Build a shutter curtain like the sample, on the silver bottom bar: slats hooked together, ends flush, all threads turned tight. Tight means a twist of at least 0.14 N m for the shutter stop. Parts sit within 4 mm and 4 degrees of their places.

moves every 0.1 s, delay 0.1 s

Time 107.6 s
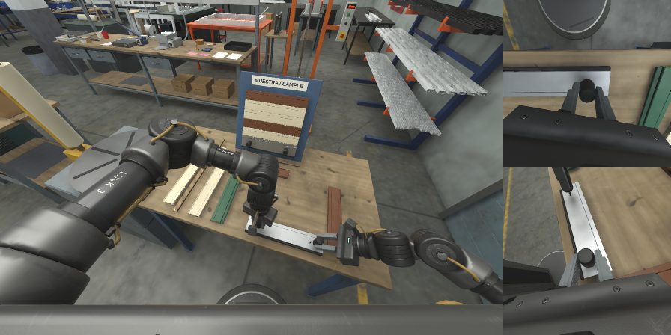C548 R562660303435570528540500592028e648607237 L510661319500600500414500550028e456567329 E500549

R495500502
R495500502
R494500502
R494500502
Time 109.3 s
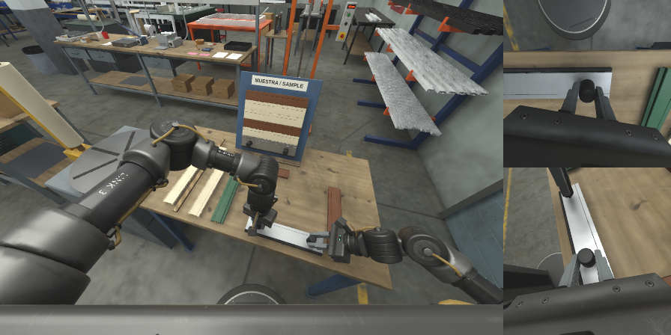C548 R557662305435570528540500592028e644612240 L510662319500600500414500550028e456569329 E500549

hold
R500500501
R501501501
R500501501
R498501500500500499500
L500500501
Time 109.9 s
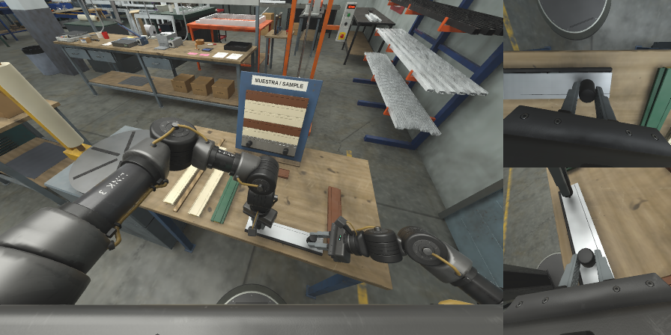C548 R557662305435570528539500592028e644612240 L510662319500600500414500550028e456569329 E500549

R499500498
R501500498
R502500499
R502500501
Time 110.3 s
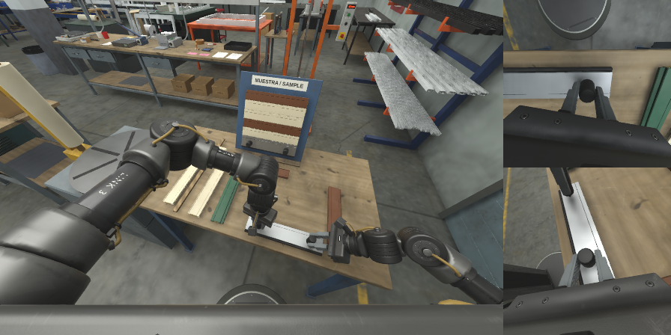C548 R557662305435571528539500592028e644612240 L510662319500600500414500551028e456569329 E500549

R501500502
R500501502 L500501500
R499503500 L500503500
R499504499 L500505500
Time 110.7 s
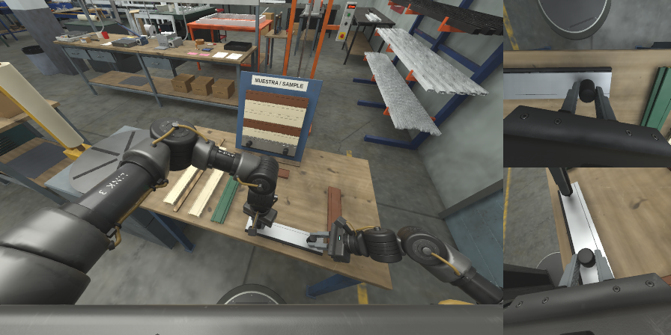C548 R557662305435571528539500592028e644612240 L510663319500600500414500550028e456569329 E500549

R499504498 L500505500
R499503499 L500504499
hold
hold
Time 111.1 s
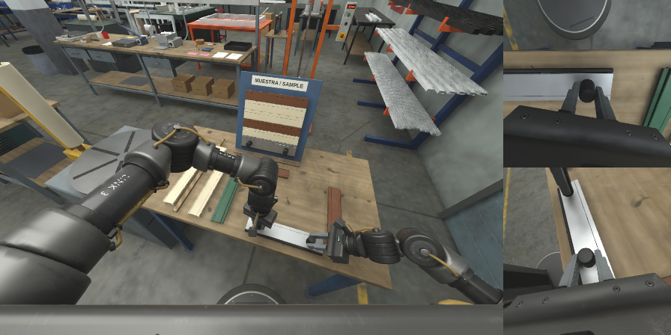C548 R557664305435571528539500592028e644613240 L510664319500600501414499550028e456570328 E500549

R499501500500500500518
hold
hold
hold
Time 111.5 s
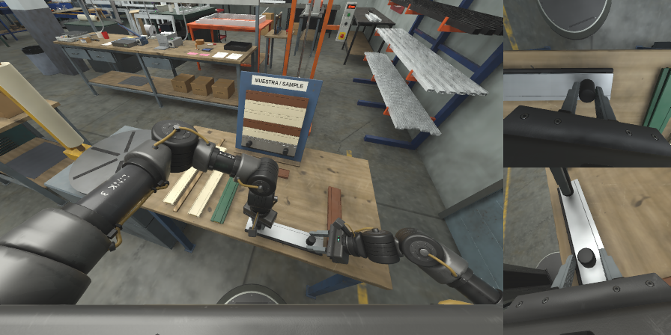C548 R557664305435571528539500592046e643613240 L510664319500600500414499550028e456570328 E500549

R500499499499495497500e498502510
R498500498497483489500
R498500499495473482500
R501500501496470479500
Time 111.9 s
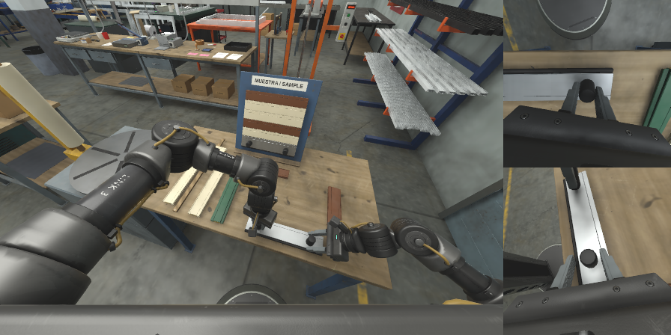C548 R556664304439577517525499597046e642614247 L510664319500600501414499550028e456570329 E500549

R502500501498473480500e483492571 L499501501
R502500499500474481500e487476572
R502500499501473481500e488461575
R503500500504472480500e482454575
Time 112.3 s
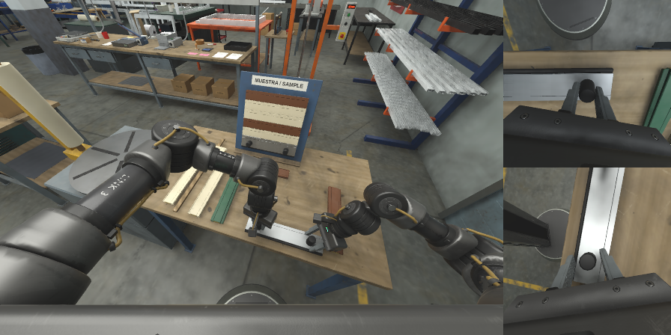C548 R556664304457590497491499600046e636610276 L510664319500600500414500551028e456570328 E500549

R502500501506471480500e471452574
R502500500508467480500e461453571
R503500500510463480500e450456565
R503499500509462486500e456461548
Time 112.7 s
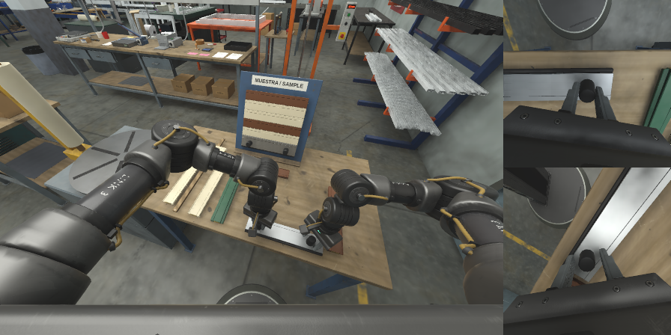C548 R557664304490599495444499583046e625591306 L510664319500600500414500551028e456570328 E500549

R502499501505463493500e472466530
R502500500501473498500e488477514
hold
hold
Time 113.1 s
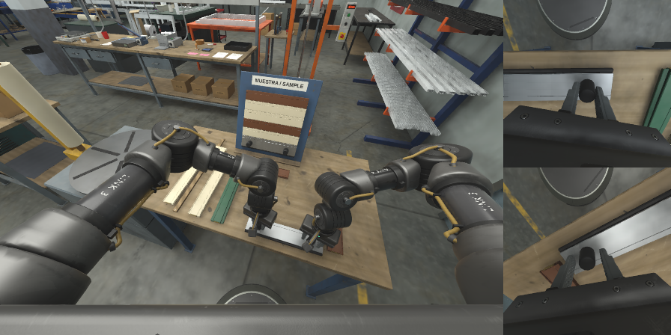C548 R558664304501600501414500551046e613577320 L510664319500600500414500551028e457570328 E500549

R499500499500500500460
R499500500500500500460
R499500500500500500460
hold
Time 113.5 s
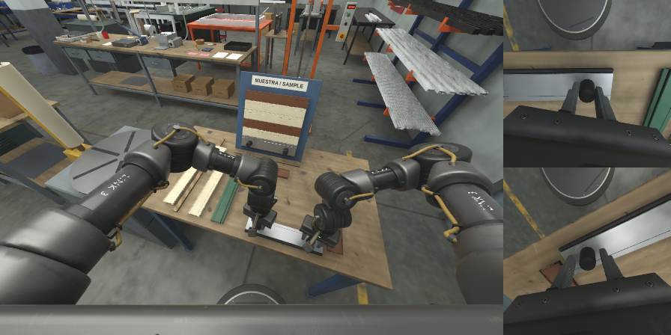C548 R558664304501600501413500550046e612577320 L510664319500600500414500551028e456570328 E500549

R500500500500500500468
hold
hold
R500500500500515500500e497489505 L500501500500514500500
R500500500500537500500e492479510 L500501500500536500500
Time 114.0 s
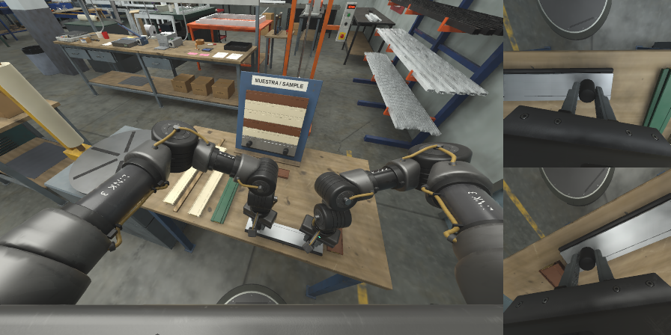C548 R558664304500600501414500551029e612577320 L510664319500600500414500552028e456570328 E500549

R500500500500553500500e494483508 L500501500500553500500
R500501499500557500500 L500501500500558500500
R500501500500558500500 L500501500500559500500
R500501500500558500500e501500500 L500501500500558500500e508484501
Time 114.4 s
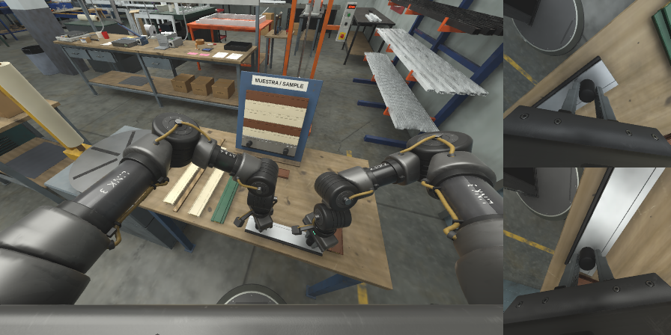C548 R558664304501600500470500596029e610571323 L510664319500600500470500596028e458566329 E500549

R500501500500559500500 L500501500500559500500
R500501500500559500500 L500501500500559500500e506494499
R500501499500558500500 L499501500500558500500
R500501500500558500500e501500500 L499501500500558500500e500501500
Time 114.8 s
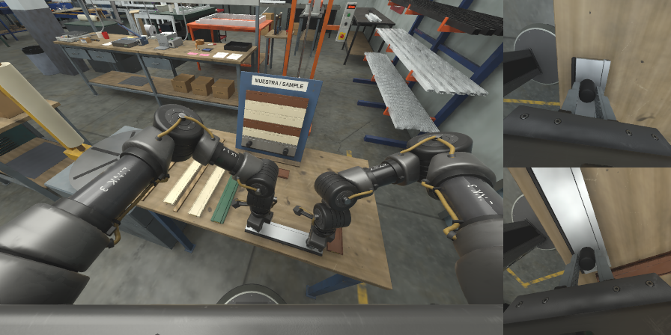C548 R558665304501600500542500591029e610572322 L510665319500600500542500591028e461561329 E500549

R500501500500558500500 L499501500501558500500
R500501500500558500500 L499501500501558500500e500504500
R500501500500559500500 L499501501500559500500
R500501500500558500500 L500501501500558500500e500502500
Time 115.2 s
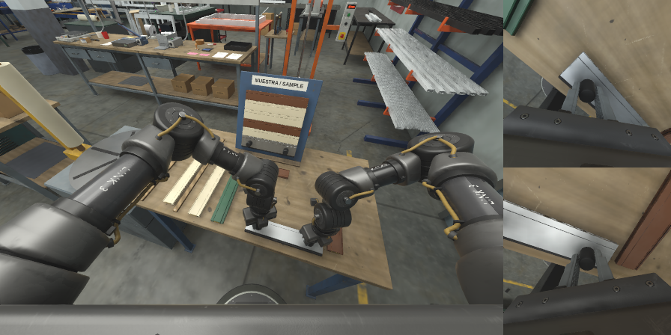C548 R558664304500600500598500520029e611571322 L510664318500600500598500520028e461560329 E500549

R500501500500558500500 L500501501500558500500
R500501500500558500500e499501500 L500501500500558500500e499504499
R500501500500559500500 L500501500500559500500
R500501500500559500500 L500501500500559500500e499504500
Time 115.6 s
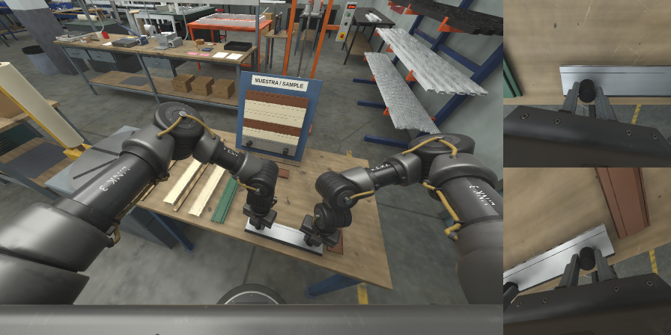C548 R558664304500600500581500441029e611572322 L510664319500600500581500441028e461560329 E500549

R500501500500559500500 L500501500500559500500
R500501500500558500500e499499501 L500501500500558499500e498503499
R500501500500558500500 L500501500500558500500e499504500
R500501501500558500500 L500501500500558500500e498506500
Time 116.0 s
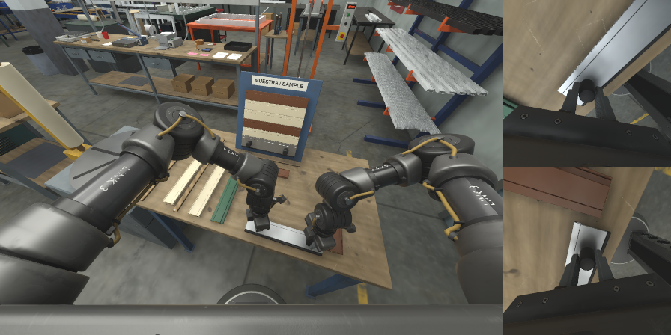C548 R558664304499600500511500401029e611572322 L510665319500600500510500401028e461560329 E500549

R500501501500559500500 L500501500500559500500
R500501501500559500500 L500501500500558500500e500502500
R500501501500558500500 L500501500500558500500
R501501501500557500500 L501501500500558500500e500501500
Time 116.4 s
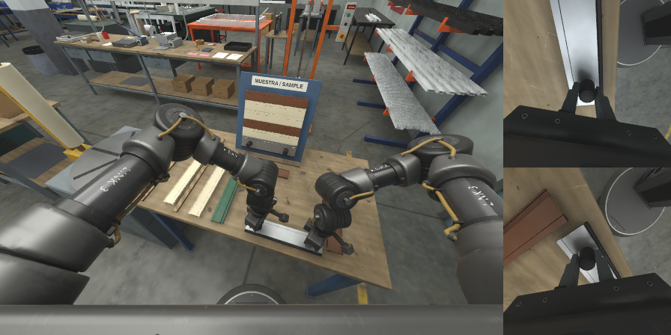C548 R558665304500600500433500426029e611572322 L510665319500600500434500425028e461560329 E500549

R501501501500544500500 L500501500500544500500
R501501500500522500500 L500501500500521500500
hold
hold
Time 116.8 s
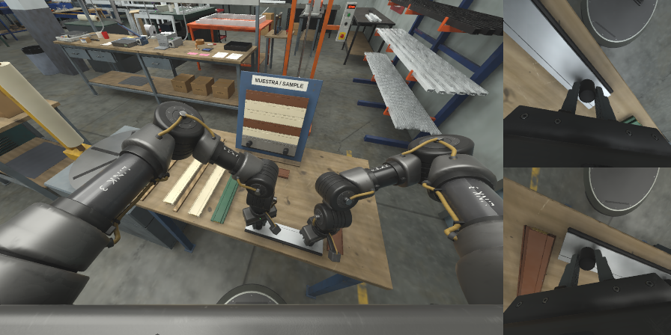C548 R558664304500600500406500467029e611573322 L510664319500600500406500466028e461559329 E500549

L500500500500500500500
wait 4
R500501500500500500512 L500500500500500500512
hold
hold
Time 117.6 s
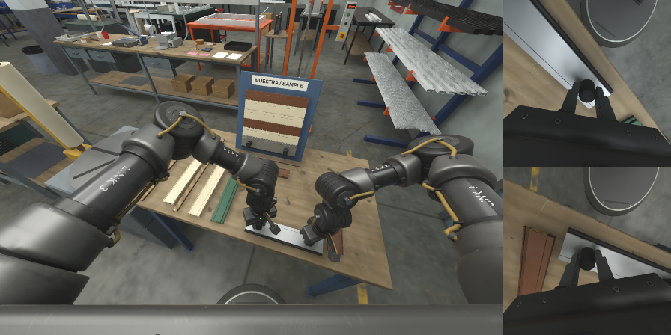C548 R558664304500600500405500467029e611573322 L510664319500600500406500467036e461559329 E500549

hold
hold
hold
R500500500500488500500e496492503 L500500500500489500500
R500500500500466500500e495488505 L500501500500466500500
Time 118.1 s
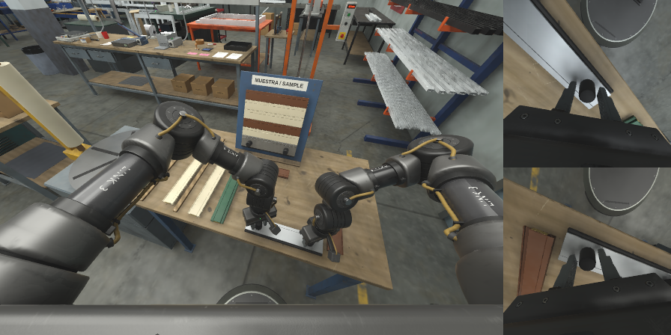C548 R558665304500600500406500467041e611573321 L510664319500600500406500467040e461559329 E500549

R500499501500448500500 L500501500500447500500
R500499500500440500500 L499501500500440500500
R500500500500439500500 L500500500500440500500
R500500499500438500500e498498501 L500500499500439500500
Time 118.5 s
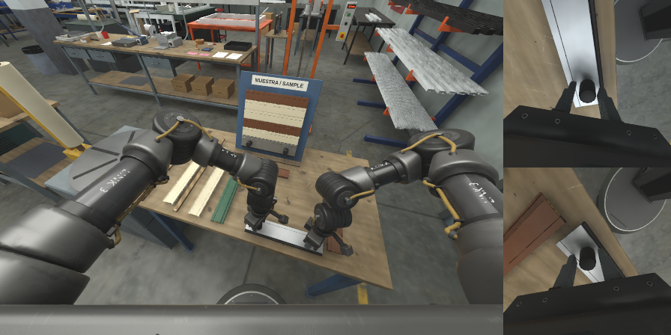C548 R558664304500600500443500418041e610570322 L510665319500600500444500417040e459564329 E500549

R500500499500440500500 L500500499500439500500
R499500500500439500500 L500500500500439500500e495511499
R500500500500439500500 L500500500500439500500e498502500
R500500500500439500500 L500500500500439500500e500500500
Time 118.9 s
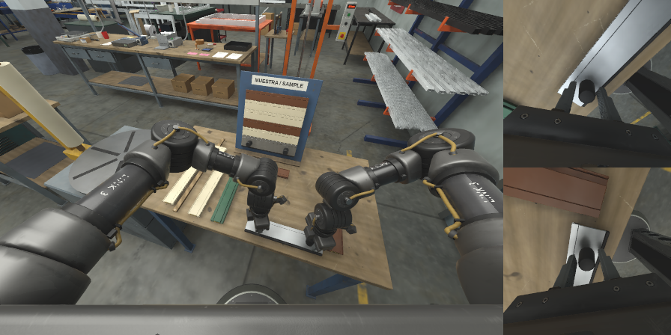C548 R558664304500600500527500404041e610570323 L510665319500600500527500404040e456570328 E500549

R501500500500440500500 L500500499500440500500e501499500
R500500500500439500500 L500500499500439500500e500500500
R500500500500439500500 L500500500500439500500e502498500
R500500500500439500500 L500500500500439500500
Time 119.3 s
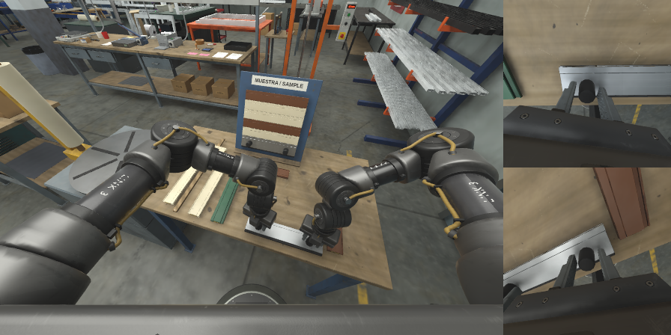C548 R558665304500600499591500458041e610569323 L510665319500600500591500459040e456570328 E500549

R500500500500439500500 L500500500500439500500e501499500
R500500499500439500500 L500501500500440500500
R500499499500439500500e499498501 L500500500500440500500e502496501
R500500500500439501500 L500500500500439500500
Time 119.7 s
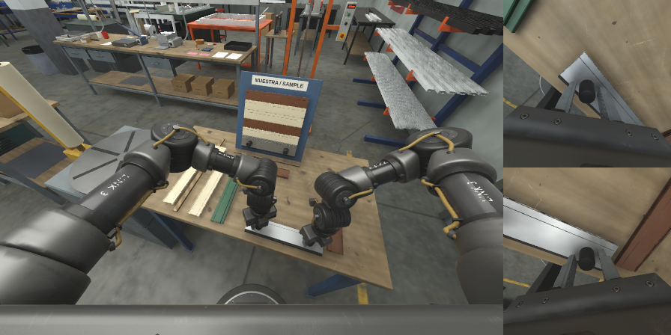C548 R558665304501600499594500533041e609569323 L510665319500600500594500534040e456571328 E500549

R500500501500439501500e500497501 L500499500500439500500e502496499
R500500500500440500500 L500500499499439500500
R500499500500439500500 L500499500500439500500e501498500
R500500499500438500500 L499500500500438500500e500500500
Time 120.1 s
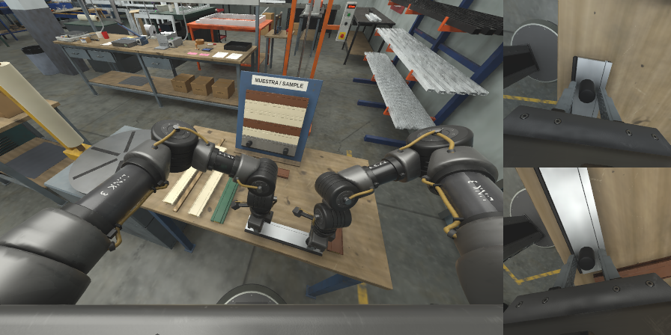C548 R558664304500600500525500597041e609568324 L510665319500600500525500597040e456571328 E500549

R500500500500439500500 L500500500500439500500e503497500
R500500500500440500500 L500500499499440500500e500501500
R500500500500451500460 L500500500500451500460
R500500500500473500500 L499500500500472500500
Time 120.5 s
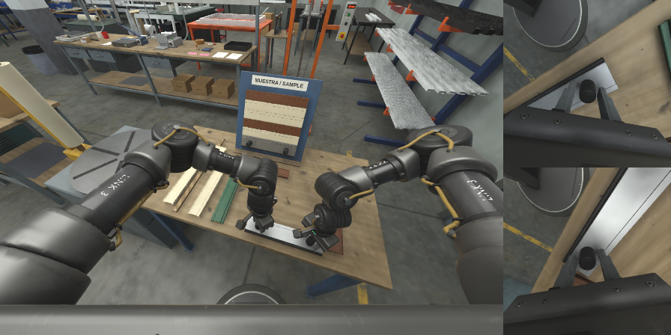C548 R558664304500600500442500581041e609568324 L510665319500600500442500581040e456570328 E500549

R499500500500491500500 L500500500
hold
R500500499
hold
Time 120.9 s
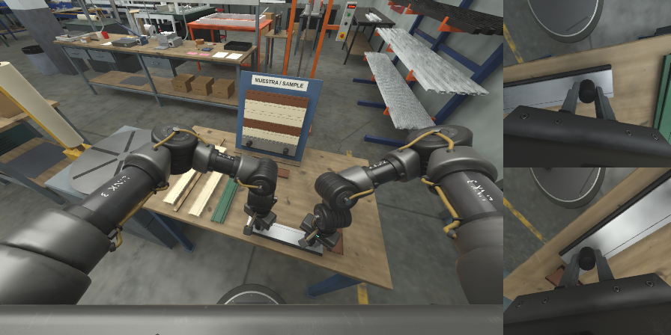C548 R558664304500600500424500565029e609568324 L510665319500600500424500565028e456572328 E500549

R500500500500511500500 L500500500500511500500
R500500500500534500500 L500500500500534500500e504489501
R500500500500552500500 L500500500500553500500
R500500500500560500500 L500500500500560500500
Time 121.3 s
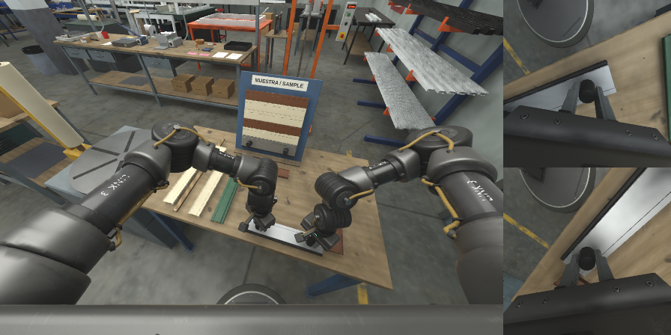C548 R558665304500600500447500585029e609569324 L510665319500600500447500585028e456570328 E500549

R500500500500561500500e500498501 L500500500500560500500
R500500500500561500500 L500500500500561500500e509484500
R500500500500561500500 L500500500500561500500
R500500500500561500500 L500500500500561500500
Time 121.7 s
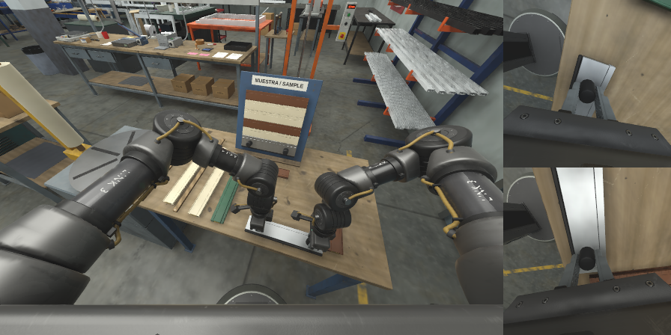C548 R558665304500600500531500595029e609568324 L510665319500600500531500595028e459564329 E500549

R500500500500561500500 L500500500500561500500e502494500
R500500500500561500500 L500500500500562500500e500501500
R500500500500561500500 L499500500500561500500
R500500500500561500500e500499500 L499500500500561500500e499499499
